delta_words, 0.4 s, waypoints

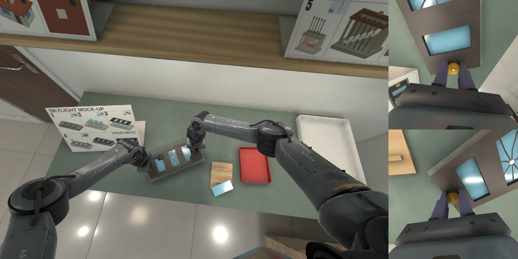R 9 900 275, 0 100 0, -100 0 1, 27. L -242 900 173, 0 100 0, -1 0 -100, 27. Base. Camera 977, 0 92 40, 100 0 0

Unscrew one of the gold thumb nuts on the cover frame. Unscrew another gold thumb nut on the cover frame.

R right 0 ccw 47 close 8 L right 1 ccw 47 close 9 B500500500
